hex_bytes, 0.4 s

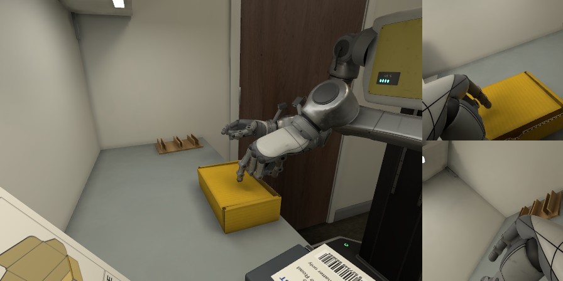R 57 210 688, -72 9 -69, -69 1 72, 14, tips 15 29 134, 17 72 135, 6 48 80, -11 43 71. L 114 258 483, -12 94 32, 95 2 30, 52, tips 11 -5 134, 16 -101 135, 7 -47 80, -11 -44 71. Base. Camera 343, -1 32 95, 100 2 0

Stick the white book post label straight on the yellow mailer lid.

86F7CF8F48F266D707D717FB7E480080A80D80580080080080080080078E8536287BF49CB489208097D380080E85B800800800800800800800800800800
